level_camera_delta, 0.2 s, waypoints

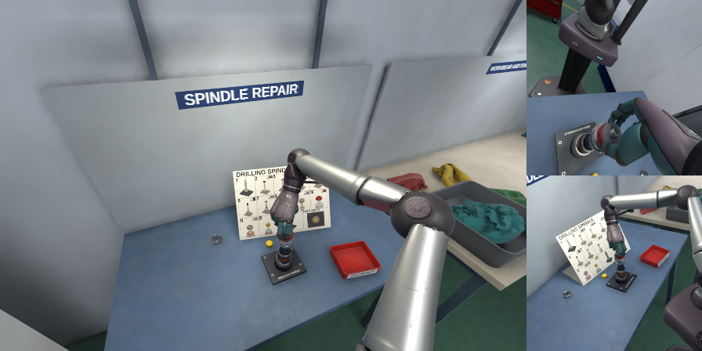R 80 559 464, 0 100 0, -43 0 -90, 32, tips 16 23 124, 25 69 125, 6 71 125, -10 43 56, -22 41 51. Base. Camera 765, 0 58 81, 100 0 0

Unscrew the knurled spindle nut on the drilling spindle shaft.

R500500501499500500486t500514497i498493499m500493498r500499500l501500500 B500500500
